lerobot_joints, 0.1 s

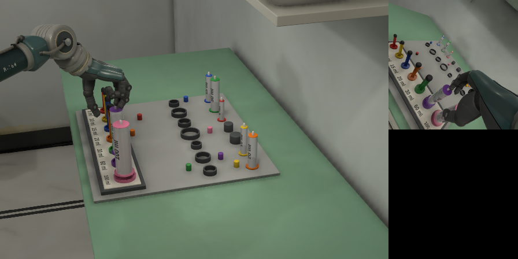R joints 74 81 -70 132 80 -55 16, 439 -185 185, 7 5 -100, 80 60 8, 43, tips 15 18 124, 24 76 125, 6 76 125, -10 41 65, -21 39 59. Torso joints 678. Camera 590 -1510 805, 3 89 -46, 100 -4 -2
{"j1.pos": 74.1, "j2.pos": 80.9, "j3.pos": -70.0, "j4.pos": 131.7, "j5.pos": 79.8, "j6.pos": -54.6, "j7.pos": 16.5, "grip.pos": 45, "thumb_x.pos": 15.3, "thumb_y.pos": 17.9, "thumb_z.pos": 124.5, "index_x.pos": 24.0, "index_y.pos": 75.9, "index_z.pos": 125.1, "middle_x.pos": 6.3, "middle_y.pos": 75.6, "middle_z.pos": 125.0, "ring_x.pos": -9.8, "ring_y.pos": 40.5, "ring_z.pos": 65.1, "little_x.pos": -21.1, "little_y.pos": 38.8, "little_z.pos": 59.2, "t1.pos": 678.0}

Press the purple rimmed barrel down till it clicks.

{"j1.pos": 72.3, "j2.pos": 81.0, "j3.pos": -71.1, "j4.pos": 131.7, "j5.pos": 77.7, "j6.pos": -53.0, "j7.pos": 16.8, "grip.pos": 45, "thumb_x.pos": 15.4, "thumb_y.pos": 17.6, "thumb_z.pos": 124.5, "index_x.pos": 23.9, "index_y.pos": 76.3, "index_z.pos": 125.2, "middle_x.pos": 6.2, "middle_y.pos": 76.2, "middle_z.pos": 125.0, "ring_x.pos": -9.8, "ring_y.pos": 40.6, "ring_z.pos": 65.2, "little_x.pos": -20.8, "little_y.pos": 38.8, "little_z.pos": 59.3, "t1.pos": 677.8}
